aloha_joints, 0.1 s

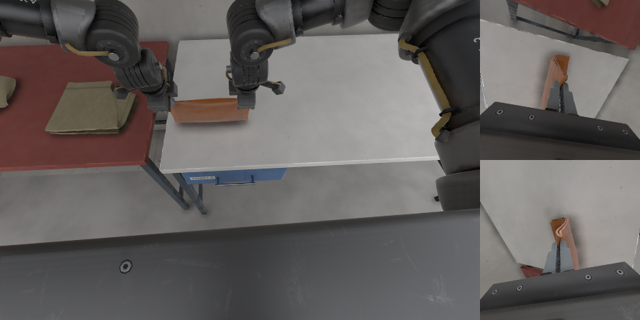R joints 103 5 -112 100 -70 -18 -84, 580 -52 979, 46 -1 -89, -89 3 -46, 4. L joints 107 24 -119 110 -60 -20 82, 587 179 979, 45 -1 -89, 89 -2 45, 4. Torso joints 765. Base. Camera 115 -5 1442, 47 -4 -88, -7 -100 0
[1.864, 0.413, -2.081, 1.918, -1.055, -0.343, 1.434, 0.04, 1.797, 0.090, -1.956, 1.744, -1.215, -0.314, -1.466, 0.04, 0.765, 0.000, 0.000, 0.000]

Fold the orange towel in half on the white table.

[1.828, 0.417, -2.098, 2.013, -1.066, -0.456, 1.514, 0.00, 1.767, 0.074, -1.975, 1.823, -1.236, -0.388, -1.369, 0.00, 0.765, 0.000, 0.000, 0.000]
